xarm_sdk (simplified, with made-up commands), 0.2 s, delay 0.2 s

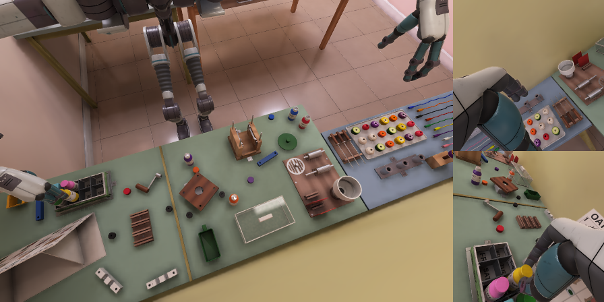R 659 -473 107, 1 1 -100, 66 75 1, 9, tips 22 37 153, 24 77 155, 9 56 78. L 599 660 324, 0 0 -100, -100 0 0, 119, tips 22 14 152, 30 -130 154, 6 -130 154. Base. Camera 957 14 767, -41 12 -91, 27 96 0
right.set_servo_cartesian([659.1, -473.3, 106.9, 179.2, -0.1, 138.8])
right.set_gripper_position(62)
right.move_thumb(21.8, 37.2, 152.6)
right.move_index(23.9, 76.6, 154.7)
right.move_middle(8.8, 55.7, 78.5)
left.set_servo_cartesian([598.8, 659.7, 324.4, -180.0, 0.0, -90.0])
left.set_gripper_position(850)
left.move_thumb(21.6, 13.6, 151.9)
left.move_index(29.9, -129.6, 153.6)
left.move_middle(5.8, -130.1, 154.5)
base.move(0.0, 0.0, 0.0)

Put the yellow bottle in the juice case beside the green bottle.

right.set_servo_cartesian([658.4, -473.6, 82.6, 178.8, -0.2, 138.8])
right.set_gripper_position(0)
right.move_thumb(23.2, 47.9, 149.7)
right.move_index(25.0, 65.7, 151.0)
right.move_middle(8.8, 55.7, 78.4)
left.set_servo_cartesian([598.8, 659.8, 324.6, -180.0, 0.0, -90.0])
